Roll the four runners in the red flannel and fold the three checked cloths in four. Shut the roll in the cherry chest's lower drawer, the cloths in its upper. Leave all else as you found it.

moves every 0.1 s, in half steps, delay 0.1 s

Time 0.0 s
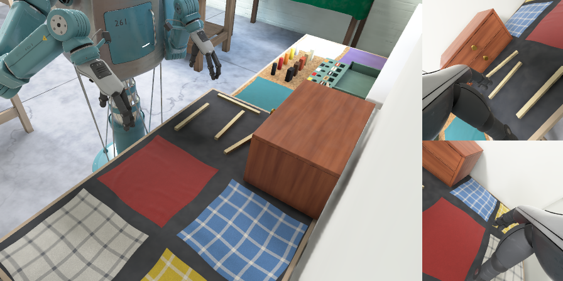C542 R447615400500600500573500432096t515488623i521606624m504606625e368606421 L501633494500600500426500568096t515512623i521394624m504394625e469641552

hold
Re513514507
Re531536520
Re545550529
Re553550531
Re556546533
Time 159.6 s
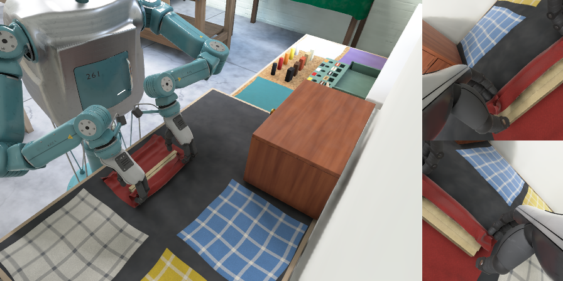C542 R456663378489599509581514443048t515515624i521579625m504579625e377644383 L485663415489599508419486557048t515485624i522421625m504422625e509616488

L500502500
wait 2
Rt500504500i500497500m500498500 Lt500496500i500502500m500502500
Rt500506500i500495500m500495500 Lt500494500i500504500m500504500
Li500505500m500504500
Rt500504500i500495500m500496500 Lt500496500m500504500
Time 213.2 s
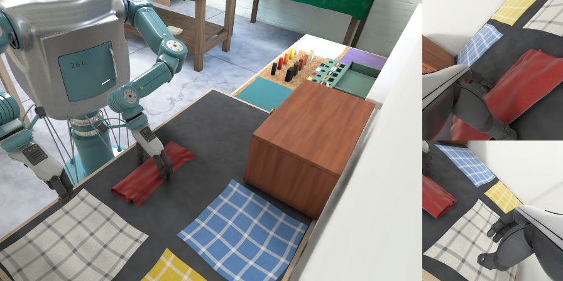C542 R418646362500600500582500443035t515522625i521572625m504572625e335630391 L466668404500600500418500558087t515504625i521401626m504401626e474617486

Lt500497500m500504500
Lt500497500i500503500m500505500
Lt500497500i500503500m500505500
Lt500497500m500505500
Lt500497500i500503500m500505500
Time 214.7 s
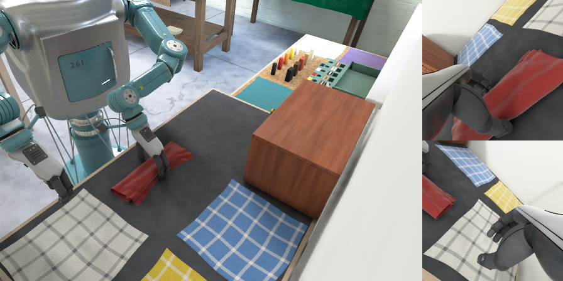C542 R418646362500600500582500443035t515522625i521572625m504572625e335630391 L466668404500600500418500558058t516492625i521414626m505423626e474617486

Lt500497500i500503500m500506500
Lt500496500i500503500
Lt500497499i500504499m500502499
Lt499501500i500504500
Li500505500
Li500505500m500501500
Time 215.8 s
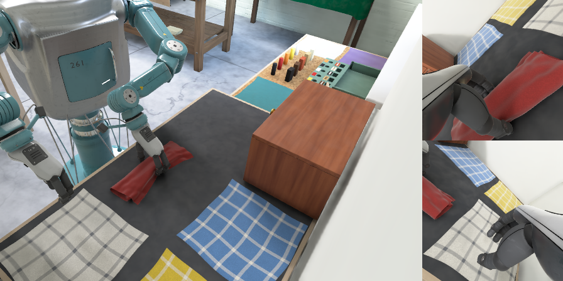C542 R418646362500600500582500443035t515522625i521572625m504572625e335630391 L466668404500600500418500558053t515494625i521427626m504426626e474617486

Lt500501500i500507500
Li500509499
Lt501496500i500505498m500502499
Lt501488500i499508498m500504499
Lt501481500i499511497m500506499
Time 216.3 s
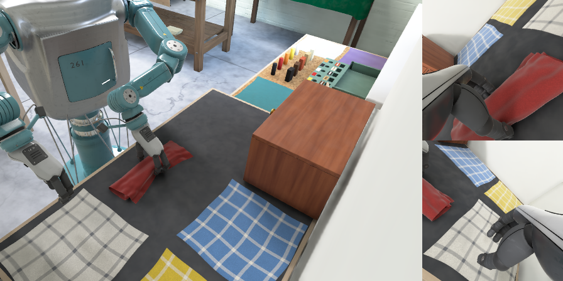C542 R418646362500600500582500443035t515522625i521572625m504572625e335630391 L466668404500600500418500558054t514498624i521431626m504427625e474617486

Lt501481500i499512497
Lt502481499i500514496m500503499
hold
L499500502
Lm500504499
L497500501
hold
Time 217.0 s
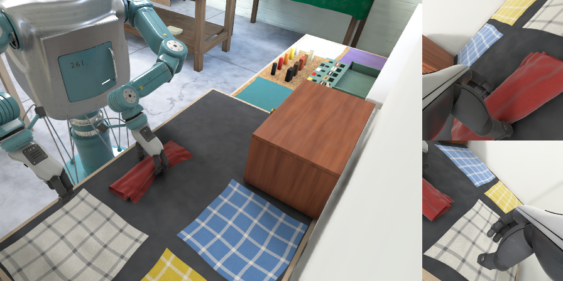C542 R418646362500600500582500443035t515522625i521572625m504572625e335630391 L466668404500600500418500557051t514496624i522431626m504430625e474617486

L497500501t501481499
L497500501
hold
L499500502
L497500501i499515496
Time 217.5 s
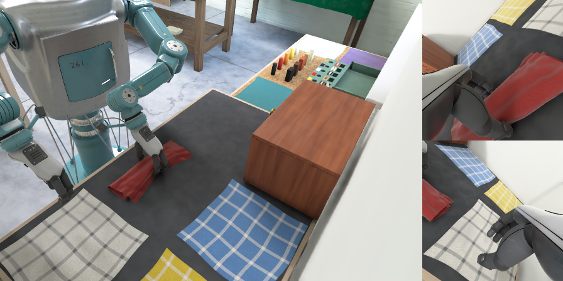C542 R418646362500600500582500443035t515522625i521572625m504572625e335630391 L465668404500600500418500558051t514496624i522431626m504430625e474617486

hold
L497500501
hold
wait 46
L499498502
L499496502
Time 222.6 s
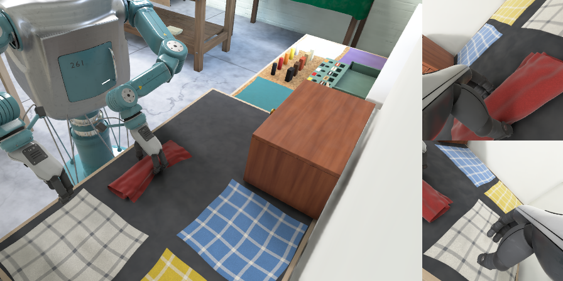C542 R418646362500600500582500443035t515522625i521572625m504572625e335630391 L465668405500600500418500558051t514496624i522431626m504430625e474617486

L500492500
L501488498t502480499
L498486499
L498486499e505482498
L500484500e507476498
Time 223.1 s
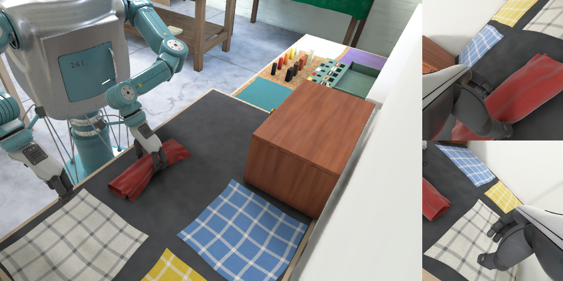C542 R418646362500600500582500443035t515522625i521572625m504572625e335630391 L465666405500600500418500558051t514496624i522431626m504430625e474617486

L502486501e507478498
L500486500e504484499
L500486500
L500486500
L500488500
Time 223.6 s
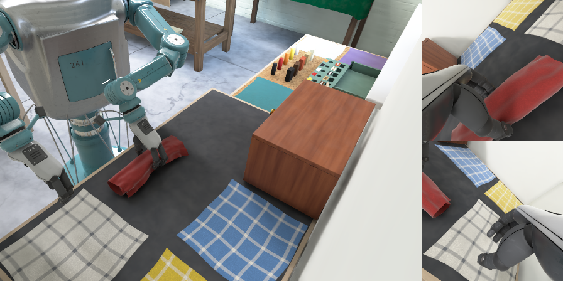C542 R418646362500600500582500443035t515522625i521572625m504572625e335630391 L465662405500600500418500558051t514496624i522431626m504430625e476612486

L500490500
L500492500
hold
hold
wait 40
L503500510
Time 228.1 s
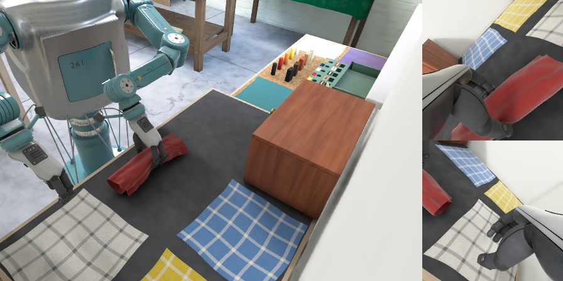C542 R418646362500600500582500443035t515522625i521572625m504572625e335630391 L465660405500600500418500558051t514496624i522431626m504430625e476611486

L507500524
L514498543
L517498559
L520498569
L521498571e548500555
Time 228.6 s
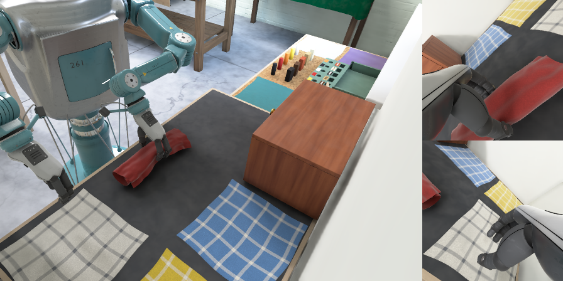C542 R418646362500600500582500443035t515522625i521572625m504572625e335630391 L467660413501600500418500558051t514496624i522431626m504430625e482612492

L521498571e544498556
L522498569e541500559
L524498570e536502559
L521500571e535500563
L521500571e530498564
